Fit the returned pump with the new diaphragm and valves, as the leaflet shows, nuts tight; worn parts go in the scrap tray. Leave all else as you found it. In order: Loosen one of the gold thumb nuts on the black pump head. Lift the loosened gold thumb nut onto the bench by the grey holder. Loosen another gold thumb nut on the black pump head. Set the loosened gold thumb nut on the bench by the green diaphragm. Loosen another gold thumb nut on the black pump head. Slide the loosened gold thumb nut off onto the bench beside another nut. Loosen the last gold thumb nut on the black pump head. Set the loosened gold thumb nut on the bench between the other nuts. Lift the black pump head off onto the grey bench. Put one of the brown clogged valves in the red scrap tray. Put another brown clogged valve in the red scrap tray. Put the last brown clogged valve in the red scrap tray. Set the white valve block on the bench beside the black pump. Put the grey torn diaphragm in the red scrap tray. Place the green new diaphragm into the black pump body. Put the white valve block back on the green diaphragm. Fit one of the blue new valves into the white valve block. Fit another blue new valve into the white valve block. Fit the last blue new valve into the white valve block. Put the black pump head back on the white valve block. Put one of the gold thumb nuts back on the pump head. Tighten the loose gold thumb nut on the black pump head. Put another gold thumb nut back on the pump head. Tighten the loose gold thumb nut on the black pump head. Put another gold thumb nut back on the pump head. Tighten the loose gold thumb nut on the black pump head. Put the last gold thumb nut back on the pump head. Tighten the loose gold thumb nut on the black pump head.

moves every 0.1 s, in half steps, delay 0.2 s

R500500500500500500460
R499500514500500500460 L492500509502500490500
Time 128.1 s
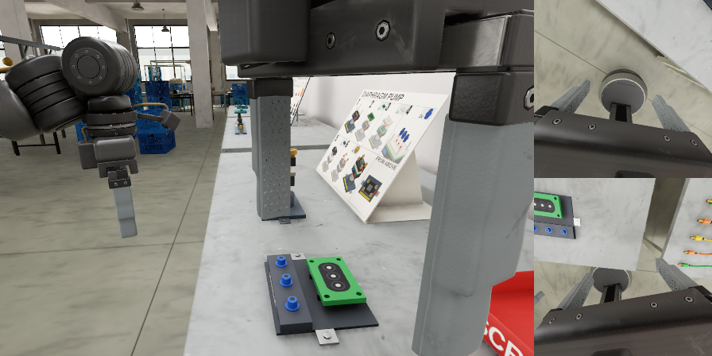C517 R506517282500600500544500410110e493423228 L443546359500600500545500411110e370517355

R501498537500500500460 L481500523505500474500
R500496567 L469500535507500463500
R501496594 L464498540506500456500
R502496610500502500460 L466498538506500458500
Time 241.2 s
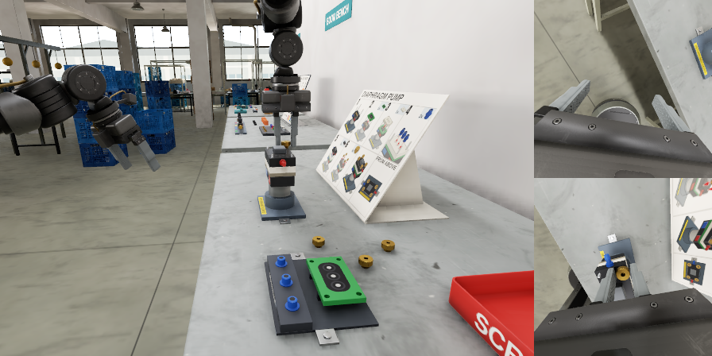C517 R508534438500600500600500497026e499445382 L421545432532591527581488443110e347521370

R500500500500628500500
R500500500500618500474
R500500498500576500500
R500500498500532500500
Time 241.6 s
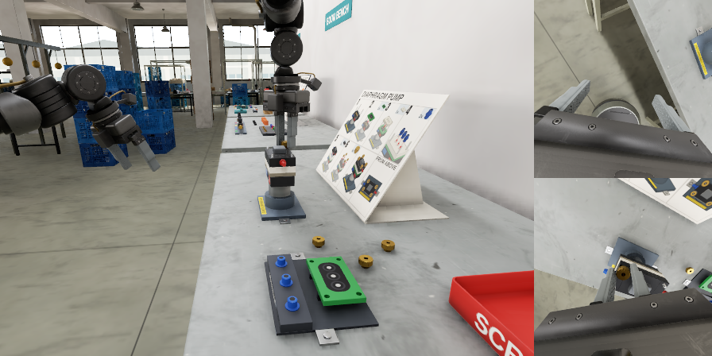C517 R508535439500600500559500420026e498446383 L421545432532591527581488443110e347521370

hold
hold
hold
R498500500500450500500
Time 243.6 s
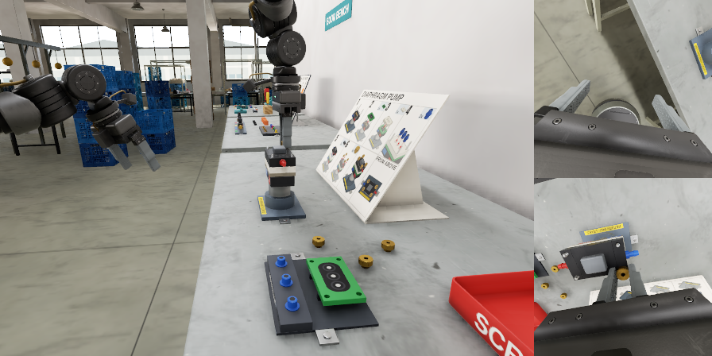C517 R508534438500600500474500597020e501437383 L421545432532591527581488443110e346521370

R500502500500374500500e500500498
R500502500500374500500e500506498
R500502500500374500500e500504498
R500502502500374500500e498500498
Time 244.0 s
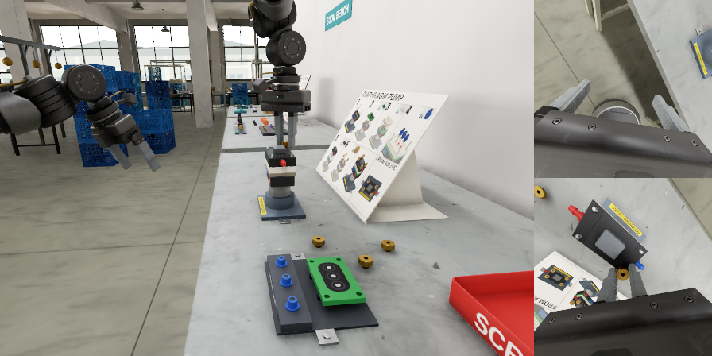C517 R508534438500600500408500540020e501436383 L421545432532591527581488443110e347521370

R500502502500374500500e498502500
R500502502500374500500e500500498
R500502502500374500500e500500498
R500502502500374500500
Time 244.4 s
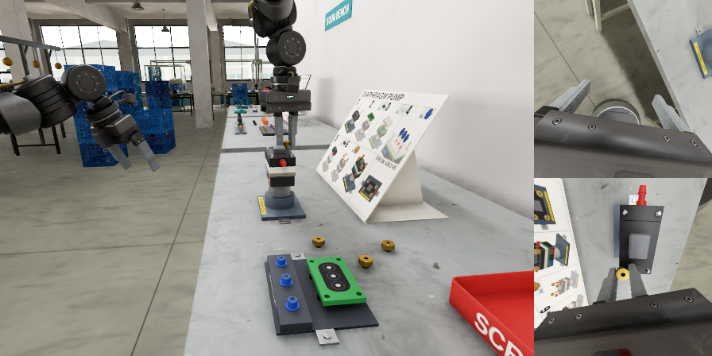C517 R508534438500600500411500454020e501437383 L421545432532591528581488443110e347521370

R498502500500380500510
R498502500500422500506
hold
hold
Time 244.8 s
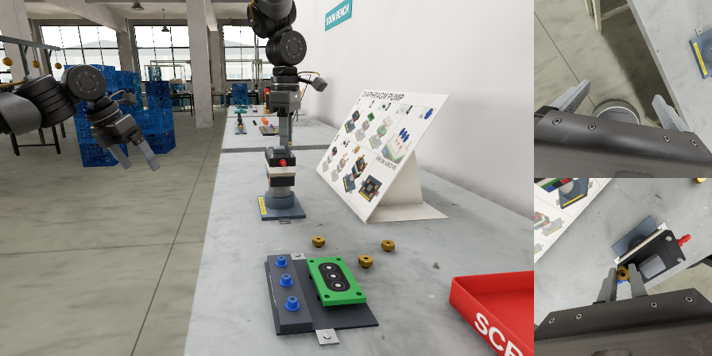C517 R508534438500600500476500403026e501435383 L421545432532591527581488443110e347521370

R502498500500508500500
R502498500500550500500
R500500500500596500500
R500500500500622500500
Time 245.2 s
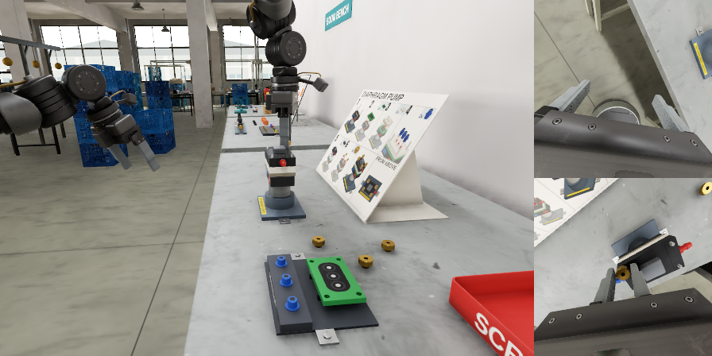C517 R508534438500600500477500403026e501434383 L421545432532591527581488443110e347521370

R500500500500628500500
R500500498500628500500
R500500500500628500500
R500500500500628500500
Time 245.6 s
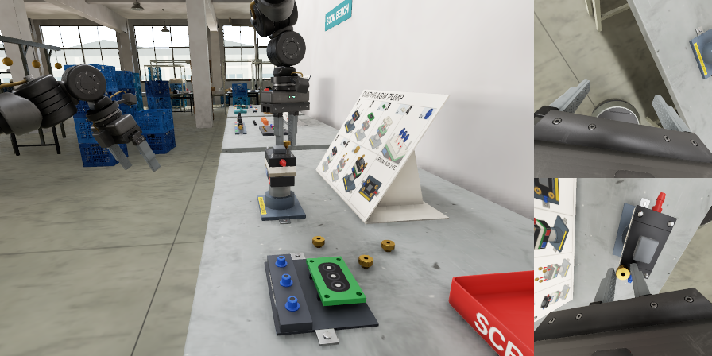C517 R508535438500600500412500453026e501439382 L421545432532591527581488443110e347521370

R498500500500628500500
R500500500500626500500
R500500498500626500500e496510501
R500500500500626500500e496500501
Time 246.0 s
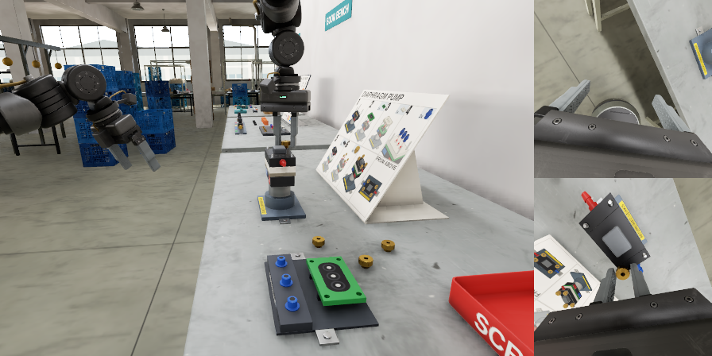C517 R508534438500600500408500540026e500443382 L421545432532591527581488443110e347521370

R500500500500626500500
R498500500500626500500e500502502
R498500500500628500500e502498500
R500500500500628500500e502496502
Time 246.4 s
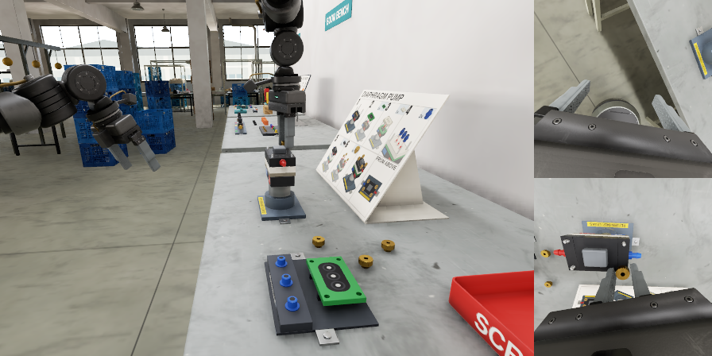C517 R508535438500600500473500596026e499445382 L421545432532591527581488443110e346521370

R500500498500628500500e500500502
R500500498500626500500e500500502
R500500500500628500500e498498502
R500500500500628500500
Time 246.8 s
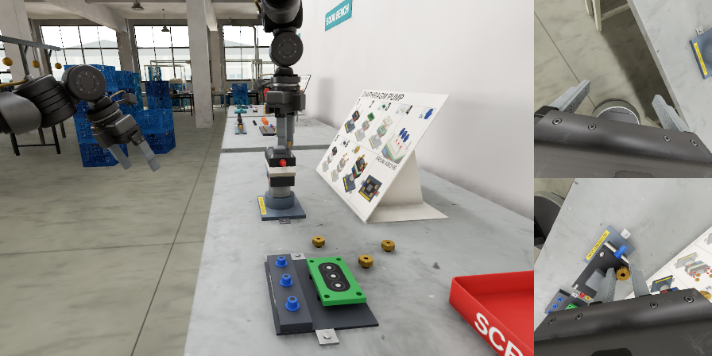C517 R508535438500600500559500581026e499445382 L421545432532591527581488443110e346521370

R498498500500628502500e500500502
R500500498500626502500e502498500
R500500500500628500500e500498500
R500500500500628500500e500498500
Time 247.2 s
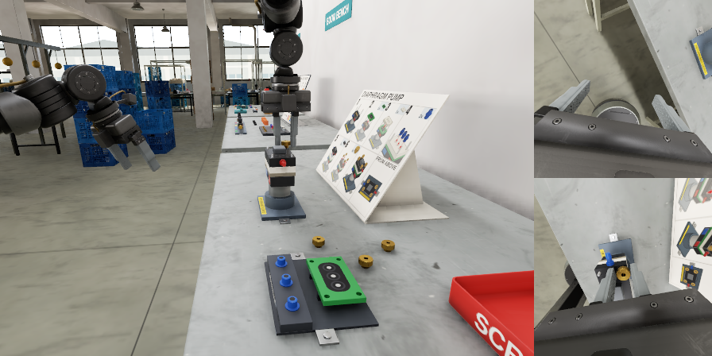C517 R508535438500600500600500504026e499445382 L421545432532591527581488443110e346521370

R500500500500626500500
R500498500500626500500
R498500500500620500473
R500500498500578500500
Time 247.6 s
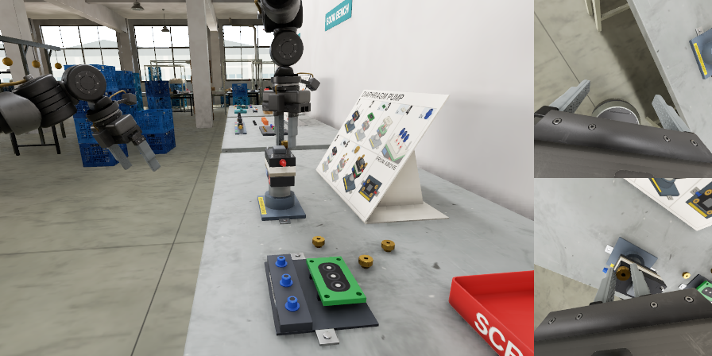C517 R508535438500600500566500425026e499445382 L421545432532591527581488443110e347521370

hold
R500500500500504500500
hold
hold
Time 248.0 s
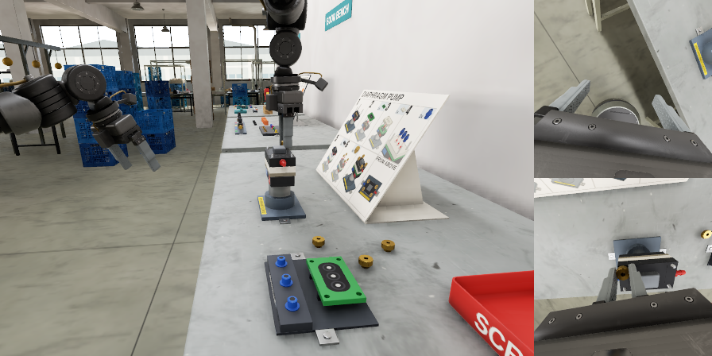C517 R508535438500600500525500403021e498447382 L421545432532591527581488443110e346521370

R500500500500450500500
R500500500500400500500
R500500500500376500500
R500500500500374500500
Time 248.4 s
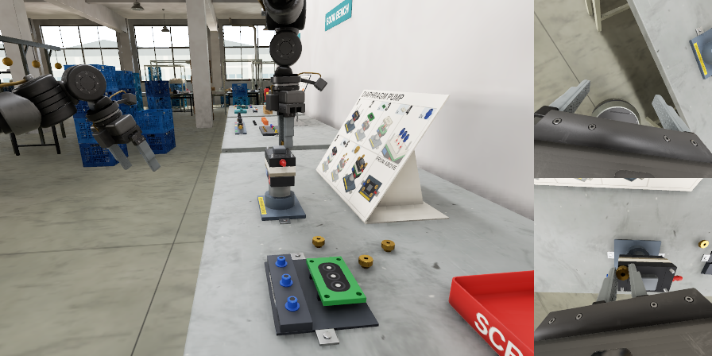C517 R508535438500600500546500411021e498447382 L421545432532591527581488443110e346521370

R500500500500374500500e512478500
R500500500500374500500
R500500500500372500500
R500500502500372500500
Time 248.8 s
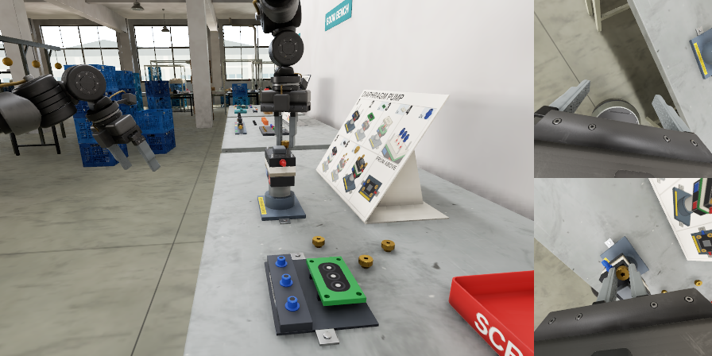C517 R508535438500600500598500480021e500444382 L421545432532591527581488443110e346521370

R500500502500374500500
R500500500500374500500
R500500500500374500500e502484500
R500500500500372500500e502494500
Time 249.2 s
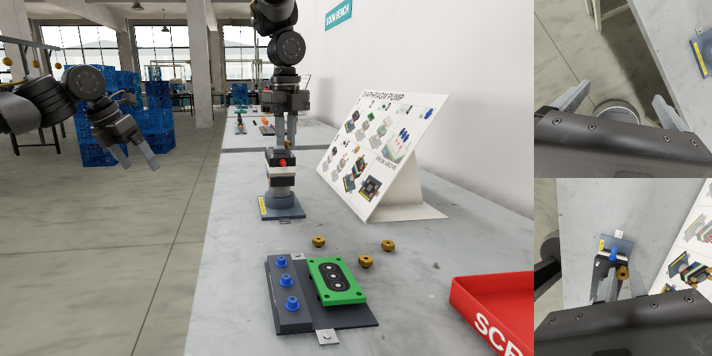C517 R508534438500600500577500564021e501439382 L421545432532591528581488443110e347521370

R500500500500374500500e500500500
R500500500500374500500e500500500
R500500500500372500500e500500500
R500500500500372500500e500502500
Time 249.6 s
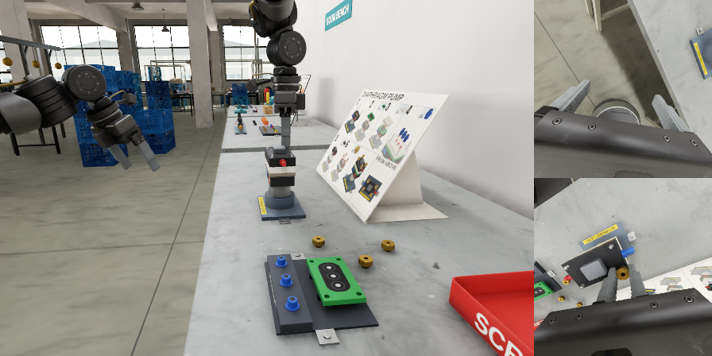C517 R508534438500600500498500600021e501437383 L421545432532591527581488443110e347521370

R500500500500374500500e500500502
R500500500500372500500e498500500
R500500500500372500500e498500498
R500500500500374500500e500498498
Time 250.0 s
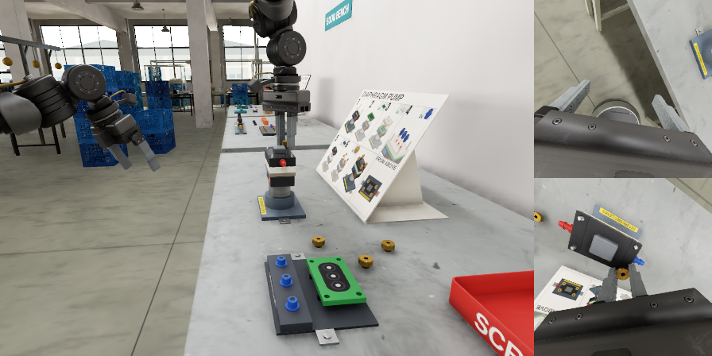C517 R508534438500600500420500560021e501437383 L421545432532591527581488443110e347521370

R500500500500374500500e500500498
R500500500500372500500e500500498
R500500500500372500500e500502498
R500500500500372500500e500500498
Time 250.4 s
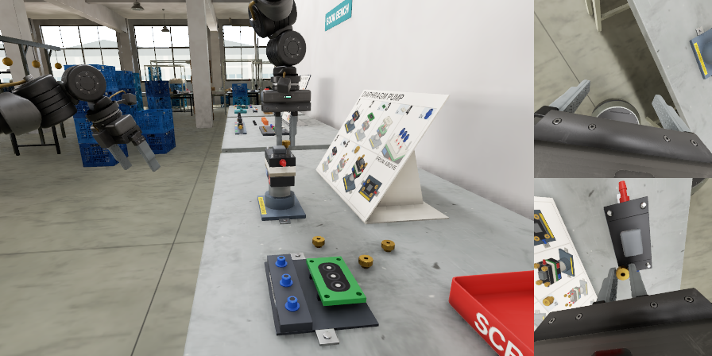C517 R508534438500600500403500475021e501437383 L421545432532591527581488443110e347521370

R500500500500374500500e500496500
R500500500500382500510
R500500500500424500506e498494498
R500500500500468500500
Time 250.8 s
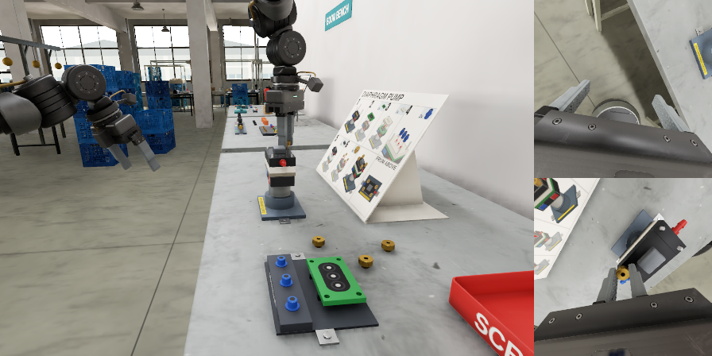C517 R508534438500600500459500409021e501436383 L421545432532591527581488443110e347521370

hold
hold
hold
R500498500500508500500
R500498500500546500500
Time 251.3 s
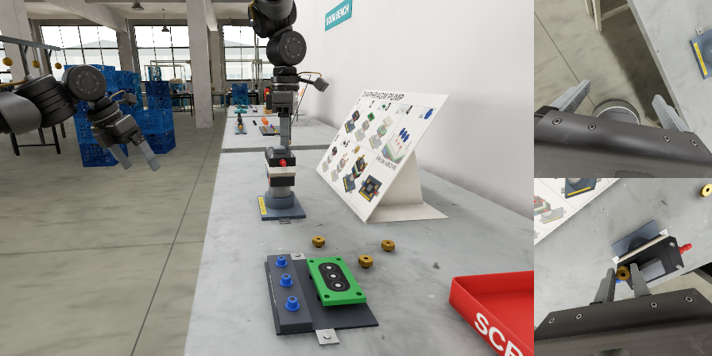C517 R508534438500600500481500402027e501436383 L421545432532591527581488443110e346521370

R500500500500588500500
R500502500500612500500
R500500500500616500500
R500500498500616500500
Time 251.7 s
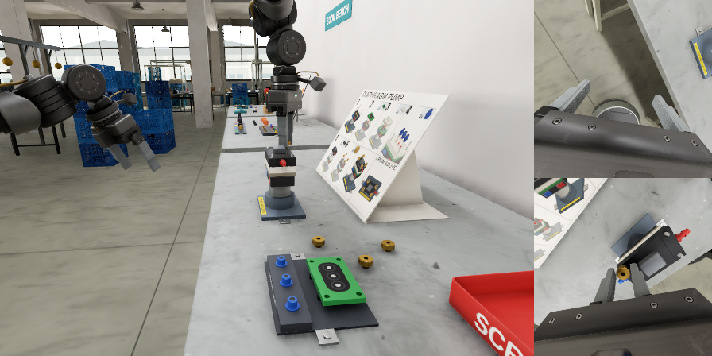C517 R508534438500600500452500412027e501437383 L421545432532591527581488443110e346521370

R500500500500618500500
R500500500500618500500
R500500500500616500500
R500500500500614500500
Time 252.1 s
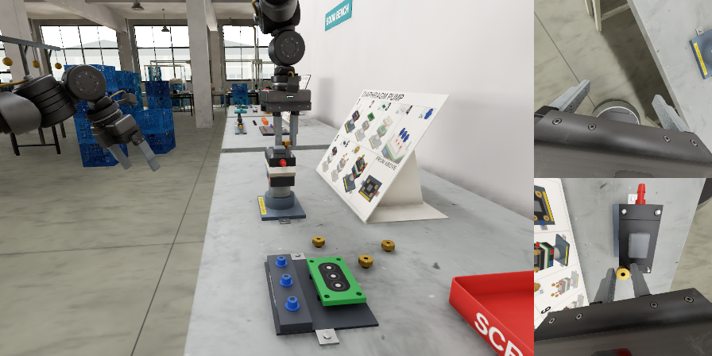C517 R508534438500600500403500475027e500442382 L421545432532591527581488443110e346521370

R500500500500616500500e500502500
R498500500500616500500
R500500498500616500500e504498501
R500500498500616500500e502498502
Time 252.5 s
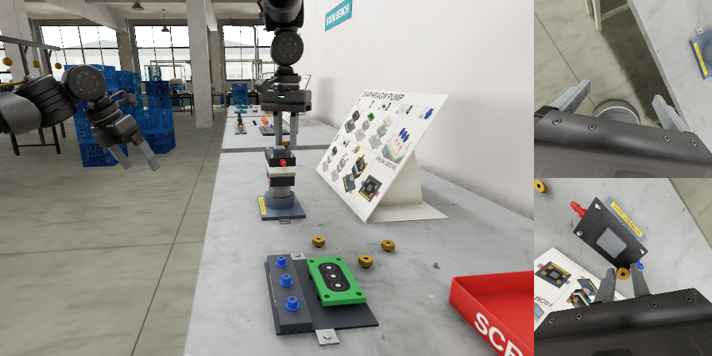C517 R508534438500600500416500555027e500445382 L421545432532591527581488443110e346521370

R500498500500618500500e500496502
R498498500500618500500e497500504
R498500500500616500500e499500504
R500500500500618500500e500500502
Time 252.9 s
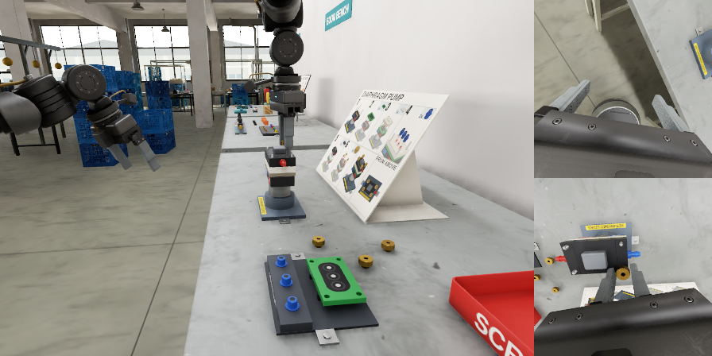C517 R508534438500600500483500599027e500444382 L421545432532591527581488443110e346521370

R500500500500618500500e498500502
R500498500500616500500e498498502
R500500498500608502473
R500500500500572502500e498498502
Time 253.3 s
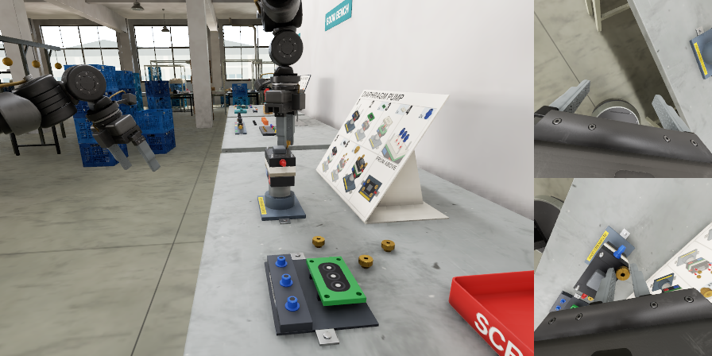C517 R508534438500600500561500579027e500444382 L421545432532591527581488443110e346521370

hold
hold
R500500500500492500500
R500498500500450498500
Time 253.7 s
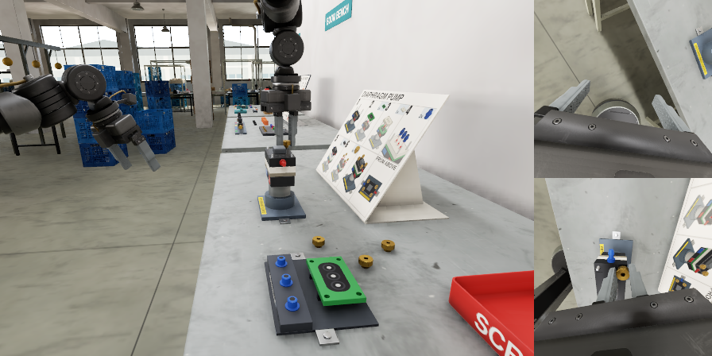C517 R508534438500600500593500538021e499444382 L421545432532591527581488443110e347521370

R500498500500404498500
R500498500500380500500
R500498500500374500500
R500496500500376500500
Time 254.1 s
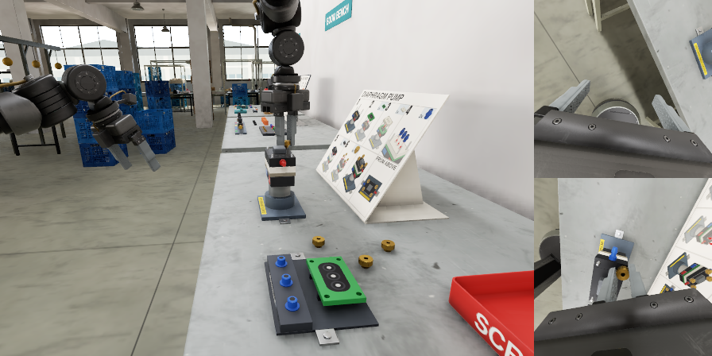C517 R508534438500600500575500566020e500442382 L421545432532591527581488443110e347521370

R500496500500374500500
R500496500500374500500
R500496500500376500500e500486500
R500496500500376500500e500496500
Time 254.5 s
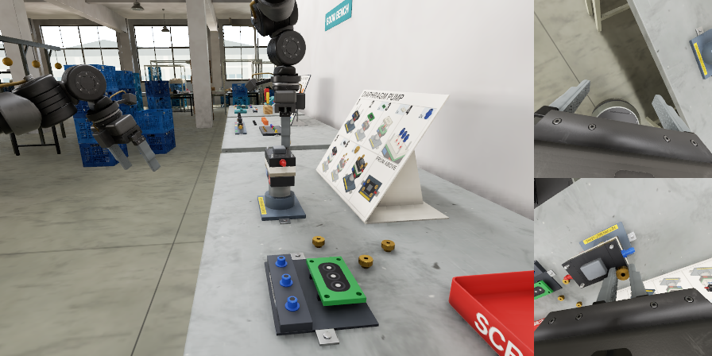C517 R508534438500600500496500600020e501438382 L421545432532591527581488443110e347521370

R500494500500374500500e502498500
R500494500502374500500e506496499
R500494500500376500500e502494498
R500494500500374500500e500496502
